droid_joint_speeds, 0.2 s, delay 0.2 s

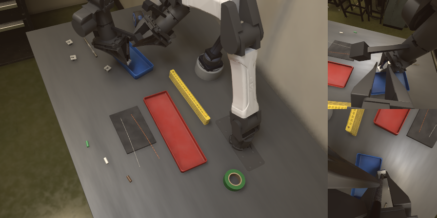R joints 24 10 109 63 73 77, 289 -97 78, -15 26 -95, 80 59 4, 19. L joints 83 29 81 66 141 -97, 267 -92 162, 78 4 -63, 4 -100 -1, 26. Camera 560 558 858, -32 -45 -83, -89 45 10

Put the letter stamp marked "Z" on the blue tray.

[-0.02, -0.20, 0.27, -0.13, 0.00, 0.28, 0.87, 0.13, -0.64, 0.75, 0.00, 0.00, 0.19, 0.34]
